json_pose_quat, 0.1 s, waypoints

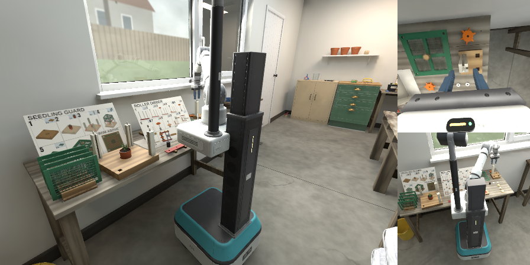R 627 -381 923, 0 1 -100, 13 -99 -1, 44. Base. Camera -638 767 1209, 69 -64 -35, -68 -73 0
{"arm": {"position": [0.627, -0.381, 0.923], "rotation": [0.003, -0.998, -0.067, -0.003], "gripper": 0.044}, "base": [0.000, 0.000, 0.000]}

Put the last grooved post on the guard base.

{"arm": {"position": [0.627, -0.381, 0.904]}}
